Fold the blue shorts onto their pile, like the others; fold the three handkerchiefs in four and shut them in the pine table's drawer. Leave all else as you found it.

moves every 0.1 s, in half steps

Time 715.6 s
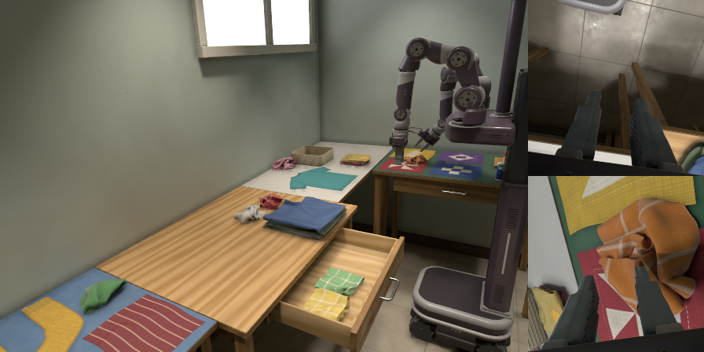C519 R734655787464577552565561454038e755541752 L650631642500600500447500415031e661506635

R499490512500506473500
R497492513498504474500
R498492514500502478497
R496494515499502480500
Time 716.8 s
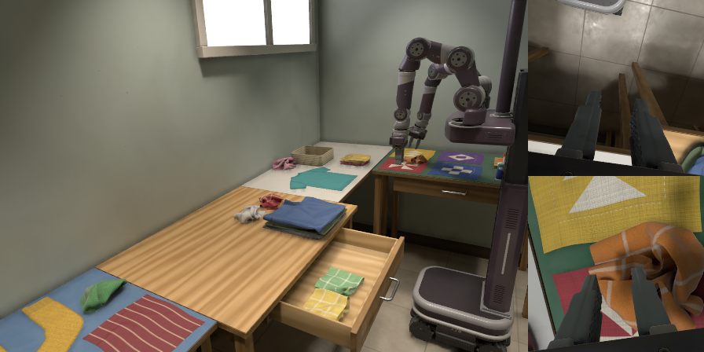C519 R730657798492594533581525447032e739537753 L650631642500600500447500415031e661506635

R492512520482498496500
R493514513485498496500
R491512509487498497500
R490514512486498498500
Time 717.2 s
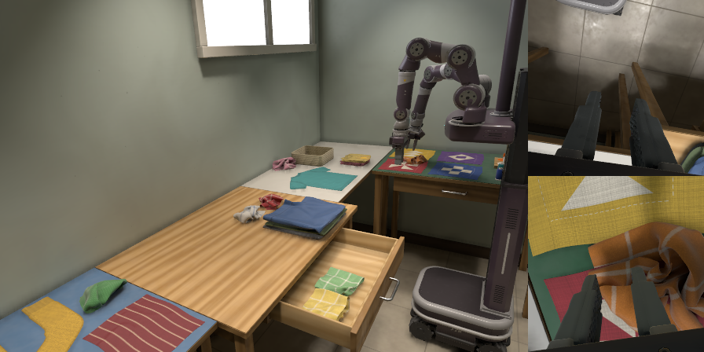C519 R728660801495598521582516445032e737541759 L650631642500600500447500415031e662506635

R487522520482498496500
R487524522479498495500
R488524521482498496500
R491520518485498496500e492542520
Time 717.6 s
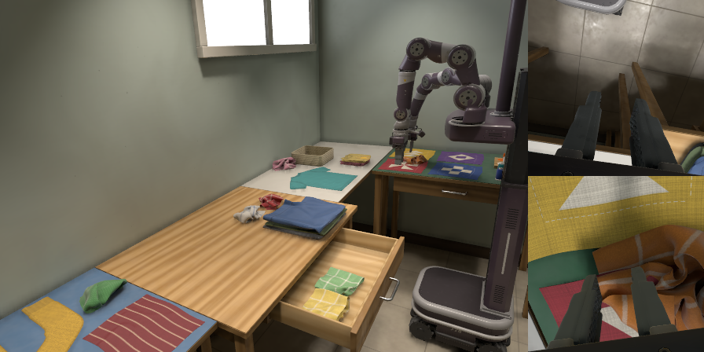C519 R725666806498600506584504445032e736553761 L650631642500600500447500415031e662506635

R493514513490500498500
R496508504495500498500
hold
hold
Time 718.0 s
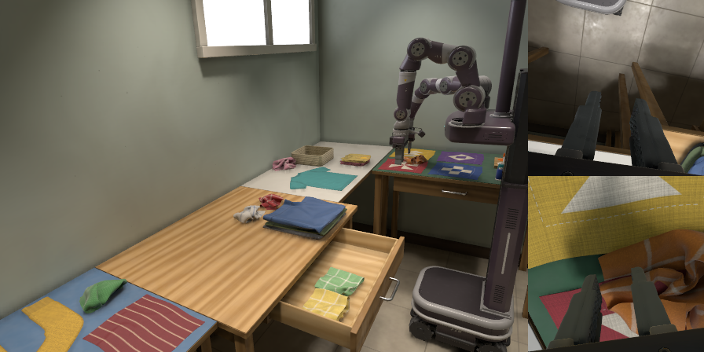C519 R724668808500600500584500445032e735558763 L650631642500600500447500415031e662506634

hold
hold
R504506498
R504514498500498500497
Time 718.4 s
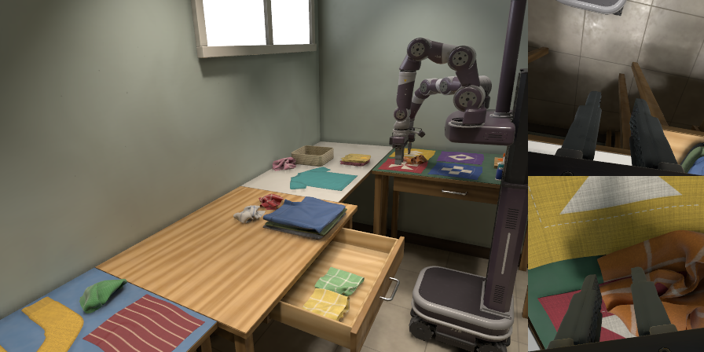C519 R724670808500600500584500446031e735559763 L650631642500600500447500415031e662506634

R505522497500496500500
R505526497500496500500
R504524498501496502500
R501520497
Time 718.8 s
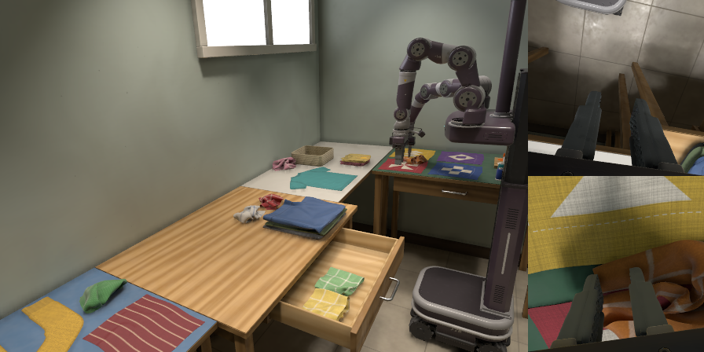C519 R725675808499600500586500448029e736565763 L650631642500600500447500415031e662506634

R501516497
R501512497
R501508497
R501504497
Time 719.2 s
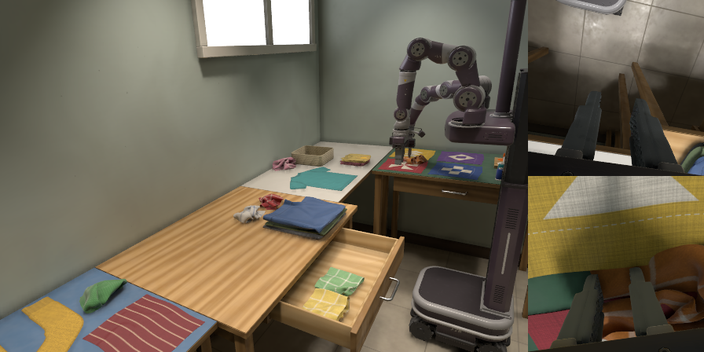C519 R725678808499600500586501448029e736569762 L650631642500600500447500415031e662506634

hold
R499500498
hold
hold
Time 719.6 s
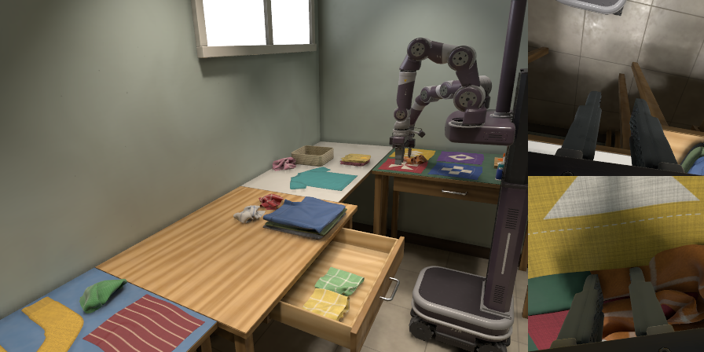C519 R725678808499600500586501448029e736569762 L650631642500600500447500415031e662506634

R501500497500500500493
hold
hold
hold
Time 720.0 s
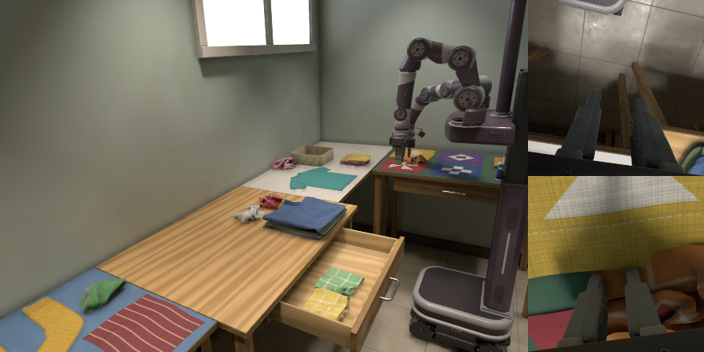C519 R725678808499600500586500448022e736569762 L650631642500600500447500415031e662506634

R501500497500500500494
hold
hold
R501500497500500500494
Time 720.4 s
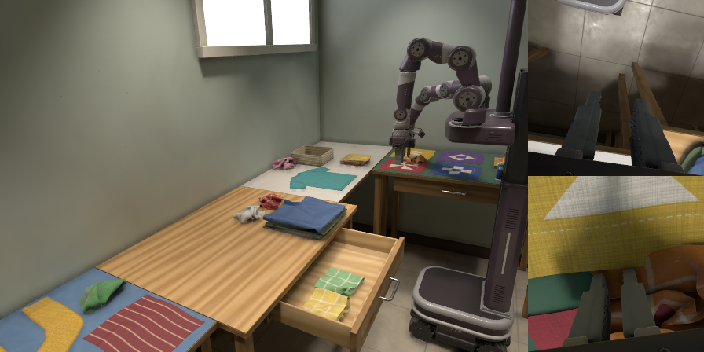C519 R725678808500600500586500448011e736569762 L650631642500600500447500415031e662506634

hold
R501500497500500500495
R501500497500500500495
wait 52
R501494497
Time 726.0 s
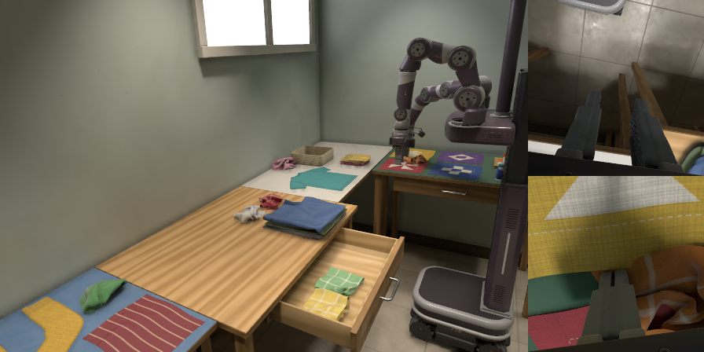C519 R725678808500600500586500448002e736569762 L650631642500600500447500415031e662506634

R501490497
R499486498
R499486498500500500528
R499490498498500496500
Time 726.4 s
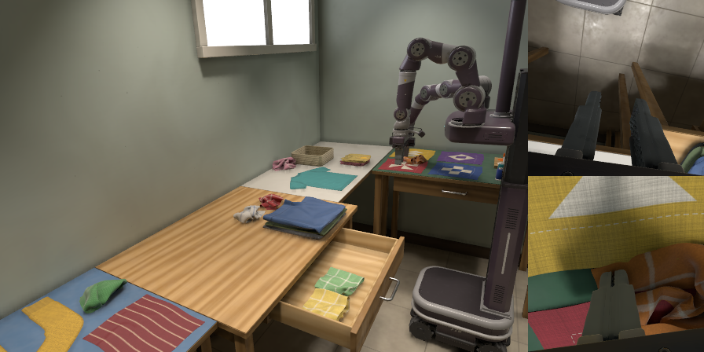C519 R725676808500600500586500448006e736567763 L650631642500600500447500415031e662506634

R499494498497500495540
R499498498497500495519
R499500498497500495500
R500500500
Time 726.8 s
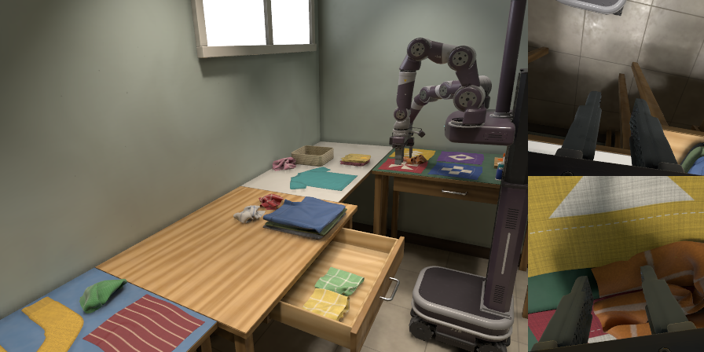C519 R724676808504600498586496448049e734569762 L650631642500600500447500415031e662506634

R501504497
R501506497
R501508497
R501506497
